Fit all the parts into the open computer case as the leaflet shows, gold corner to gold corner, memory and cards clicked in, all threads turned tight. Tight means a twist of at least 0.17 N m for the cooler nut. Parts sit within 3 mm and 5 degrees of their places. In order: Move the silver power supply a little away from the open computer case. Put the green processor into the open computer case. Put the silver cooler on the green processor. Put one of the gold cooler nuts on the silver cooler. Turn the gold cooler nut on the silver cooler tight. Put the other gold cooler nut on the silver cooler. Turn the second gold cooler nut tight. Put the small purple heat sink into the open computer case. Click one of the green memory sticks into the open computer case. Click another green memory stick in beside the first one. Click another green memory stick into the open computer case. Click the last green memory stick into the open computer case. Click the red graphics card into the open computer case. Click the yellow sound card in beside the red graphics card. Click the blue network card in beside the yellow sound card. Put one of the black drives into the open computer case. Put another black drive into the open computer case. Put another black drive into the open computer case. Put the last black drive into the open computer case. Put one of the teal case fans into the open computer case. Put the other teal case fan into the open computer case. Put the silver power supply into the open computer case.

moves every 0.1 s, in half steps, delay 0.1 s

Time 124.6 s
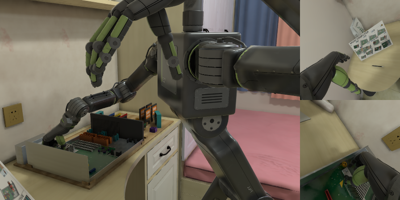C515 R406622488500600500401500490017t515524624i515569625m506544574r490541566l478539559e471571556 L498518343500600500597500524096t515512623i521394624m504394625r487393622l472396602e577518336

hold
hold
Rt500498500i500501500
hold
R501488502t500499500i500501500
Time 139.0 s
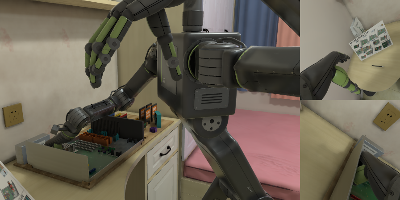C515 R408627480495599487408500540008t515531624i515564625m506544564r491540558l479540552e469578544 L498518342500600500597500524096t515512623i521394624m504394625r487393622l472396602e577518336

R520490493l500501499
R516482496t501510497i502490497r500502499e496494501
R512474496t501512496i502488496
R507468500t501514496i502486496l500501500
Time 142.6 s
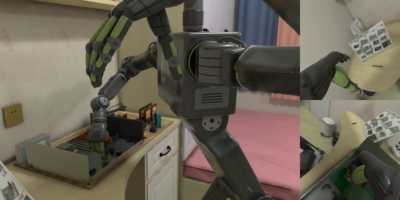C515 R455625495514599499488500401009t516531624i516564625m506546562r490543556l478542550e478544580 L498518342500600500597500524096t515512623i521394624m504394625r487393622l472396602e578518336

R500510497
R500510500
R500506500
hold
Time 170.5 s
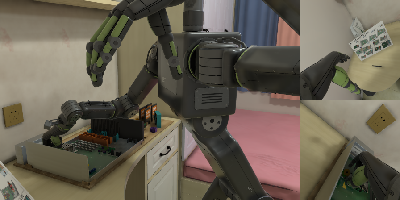C515 R403622489501600500410501544021t512520625i515569625m506543574r490540566l479539559e475585538 L498517343500600500597500524096t515512623i521394624m504394625r487393622l472396602e577518336

R527498473t503504500
R544500520t501501500
R537498555t500501500
R504500556i499499500
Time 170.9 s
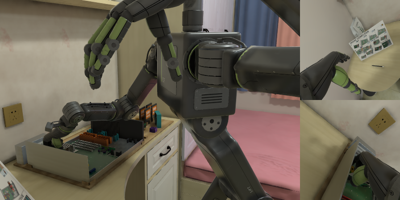C515 R407621486499600500410500544019t516524624i516574626m506543574r490540566l479539559e475586535 L498518342500600501597500524096t515512623i521394624m504394625r487393622l472396602e578518336

R473500531i499494499
R460498485i500498500
R467498447i500499500
R497496448
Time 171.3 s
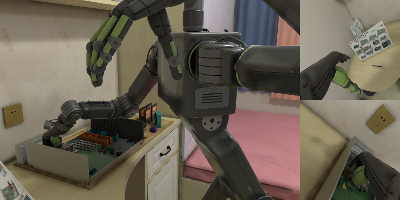C515 R403622489501600500410501544021t511521625i515569626m506543574r490540566l479539559e474585538 L498517343500600500597500524096t515512623i521394624m504394625r487393622l472396602e578518336

R527498473t504504500
R543500519t501501500e521506529
R537498555e526498557
R505500558e511492543
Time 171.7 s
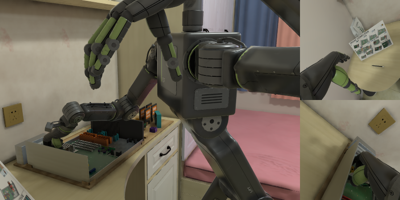C515 R407621486499600500410499544019t515525625i516574626m506543574r490540566l479539559e475586535 L498518342500600501597500524096t515512623i521394624m504394625r487393622l472396602e578518336

R473500531
R460496485
R467498447
R496498446
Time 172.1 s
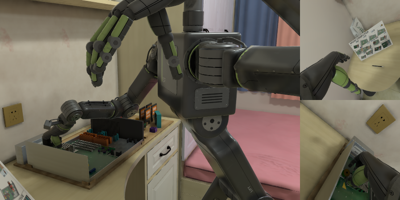C515 R402622487500600500410501544021t512521625i515569626m506543574r490540566l479539559e473585535 L498517343500600500597500524096t515512623i521394624m504394625r487393622l472396602e577518336

R527498473
R544500517
R537498555
R505500558
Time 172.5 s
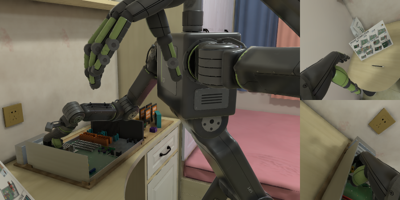C515 R408621488499600500410500544020t515524625i515574626m506543574r490540566l479539559e477586538 L498518342500600501597500524096t515512623i521394624m504394625r487393622l472396602e577518336

R474500533e489486515
R460498485
R465498448
R496498446
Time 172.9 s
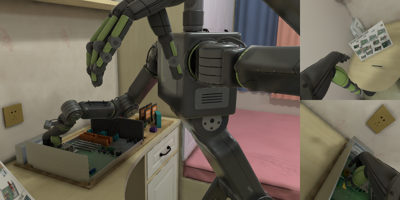C515 R402622487500600500410501544021t512521625i515569626m506543574r490540566l479539559e473585535 L498518343500600500597500524096t515512623i521394624m504394625r487393622l472396602e578518336

R529498472
R544500517
R535498556
R503498559
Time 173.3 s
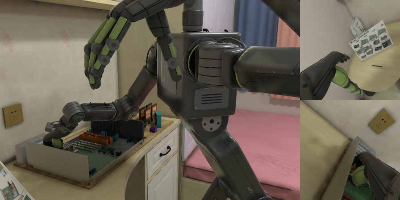C515 R408622488499600500410500544020t515524625i515574626m506543574r490540566l479539559e477586538 L498518342500600501597500524096t515512623i521394624m504394625r487393622l472396602e578518336

R473500531
R460498485e469490473
R467498447
R499498447
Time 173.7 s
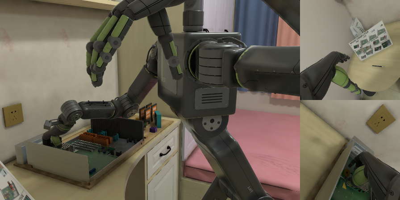C515 R402622487500600500410500544021t512520625i515569626m506543574r490540566l479539559e472584535 L498518343500600500597500524096t515512623i521394624m504394625r487393622l472396602e577518336

R529498472
R543500519
R535498556
R503500559
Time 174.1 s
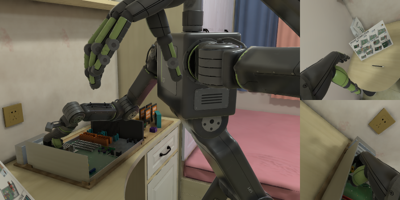C515 R408622488499600500410500544020t515524625i515574626m506543574r490540566l479539559e476586538 L498518342500600501597500524096t515512623i521394624m504394625r487393622l472396602e577518336

R473500531
R460496485
R467498447
R499498447e482502461
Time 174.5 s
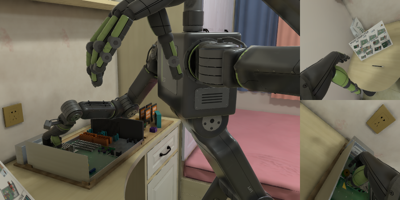C515 R402622487500600500410501544021t512520625i515569626m506543574r490540566l479539560e473585534 L498518343500600500597500524096t515512623i521394624m504394625r487393622l472396602e577518336

R525498467
R526498489
hold
hold
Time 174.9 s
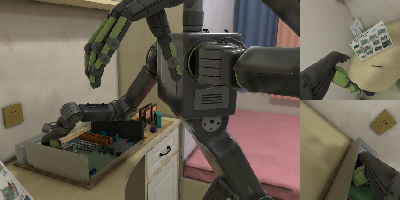C515 R406622482500600500410500544017t515524625i515569626m506543574r490540566l479539560e473586533 L498518342500600500597500524096t515512623i521394624m504394625r487393622l472396602e577518336

hold
R517498530
R526498560
R503500559
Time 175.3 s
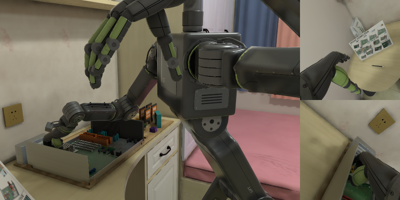C515 R407621486499600499410500544019t515524625i516574626m506543574r490540566l479539559e474586535 L498518342500600501597500524096t515512623i521394624m504394625r487393622l472396602e577518336

R476500532
R461498486
R465500448
R496498446
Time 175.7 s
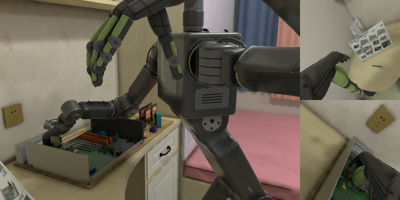C515 R403622489500600500410501544021t511521625i515569626m506543574r490540566l479539560e474585538 L498517343500600500597500524096t515512623i521394624m504394625r487393622l472396602e577518336

R529496472
R544500517e522504531
R535500556
R505500558
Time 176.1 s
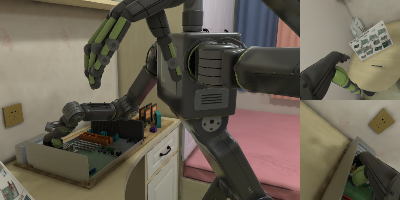C515 R408622488499600500410499544020t515524625i515574626m506543574r490540566l479539560e476585539 L498518342500600501597500524096t515512623i521394624m504394625r487393622l472396602e577518336

R476500532
R458496486
R464498447
R498498445
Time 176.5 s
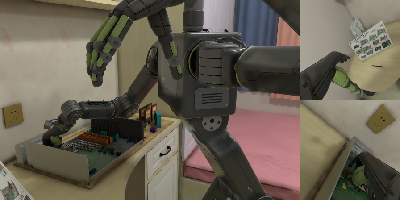C515 R403622489500600500410501544021t511520625i515569626m506543574r490540566l479539560e474584538 L498517343500600500597500524096t515512623i521394624m504394625r487393622l472396602e577518336

R529498472
R543500519
R535498556
R505500558
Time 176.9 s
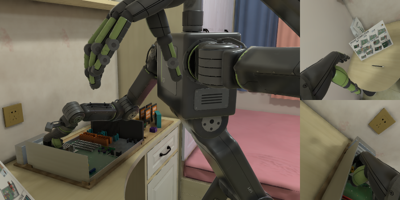C515 R408622488499600500410500544020t515524625i515574626m506543574r490540566l479539560e476586538 L498518342500600501597500524096t515512623i521394624m504394625r487393622l472396602e577518336

R474500533e489486515
R460498485
R467498447
R498498445
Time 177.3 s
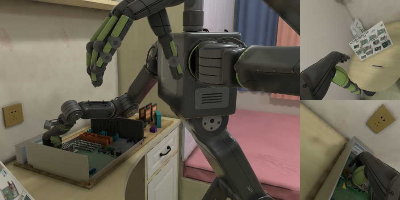C515 R403622489500600500410501544021t511521625i515569626m506543574r490540566l479539560e474584538 L498517343500600500597500524096t515512623i521394624m504394625r487393622l472396602e578518336

R527498473
R543498519
R535498556
R505500558
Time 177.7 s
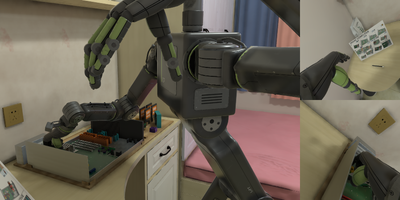C515 R407621486499600499410500544020t515524625i516574626m506543574r490540566l479539560e475586535 L498518342500600501597500524096t515512623i521394624m504394625r487393622l472396602e577518336

R475500530
R460498485e469490473
R465498448
R497498448
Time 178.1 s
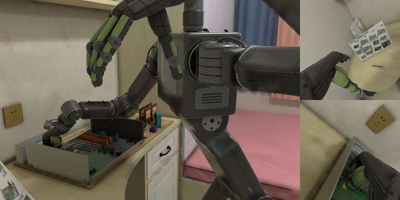C515 R402622487500600500410500544021t512520625i515569626m506543574r490540566l479539560e472584535 L498518343500600500597500524096t515512623i521394624m504394625r487393622l472396602e577518336

R529498472
R543500519
R535498556
R504500556
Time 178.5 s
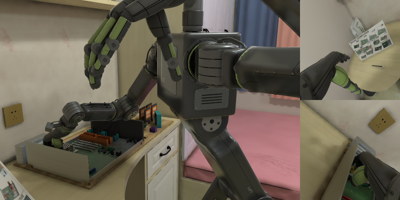C515 R407622486499600500410500544019t515524625i516574626m506543574r490540566l479539560e475586535 L498518342500600501597500524096t515512623i521394624m504394625r487393622l472396602e577518336

R473500531
R458496486
R467498447
R499498447e484502460
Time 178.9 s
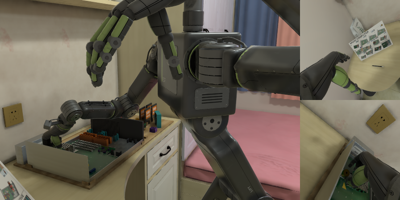C515 R402622487500600500410501544021t512520625i515569626m506543574r490540566l479539560e473585535 L498518343500600500597500524096t515512623i521394624m504394625r487393622l472396602e577518336

R529498472t504505499e503506490
R543498519t501501500
R535498556
R504500556
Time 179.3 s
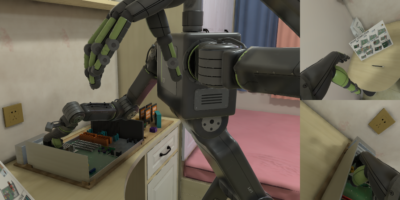C515 R408621488499600500410500544019t515524625i515574626m506543574r490540566l479539560e476586539 L498518342500600501597500524096t515512623i521394624m504394625r487393622l472396602e577518336

R475502530
R460498485
R465498448
R497496448
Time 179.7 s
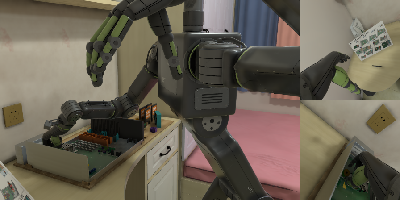C515 R403622489500600500410501544021t511520625i515569626m506543574r490540566l479539560e474585538 L498517343500600500597500524096t515512623i521394624m504394625r487393622l472396602e577518336

R529496472t503504499
R544500517
R535500556e528498556
R503500559e511488546
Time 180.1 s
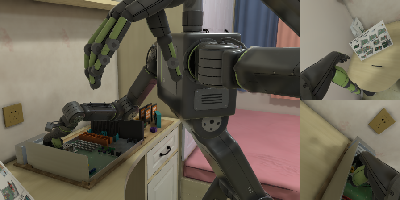C515 R407621486499600499410500544019t515524624i516574626m506543574r490540566l479539560e475586535 L498518342500600501597500524096t515512623i521394624m504394625r487393622l472396602e577518336

R474500533e490488514
R460498485
R467498447
R498496445
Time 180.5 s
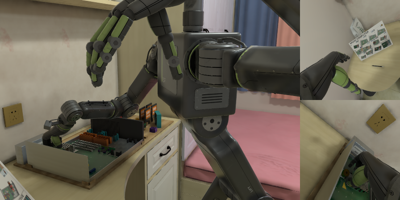C515 R403622489501600500410501544021t511520624i515569626m506543574r490540566l479539560e474584538 L498517343500600500597500524096t515512623i521394624m504394625r487393622l472396602e577518336

R529498472t503504500
R543500519t500501500
R535498556
R503500559
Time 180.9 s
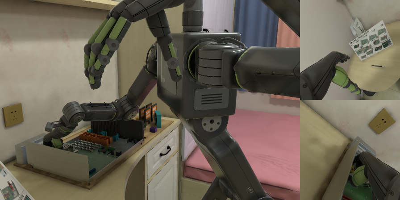C515 R407621485499600499410500543019t515524624i517572626m506543574r490540566l479539560e475586535 L498518342500600501597500524096t515512623i521394624m504394625r487393622l472396602e577518336

R477502541
R460496489
R465498448e464494447
R498498445
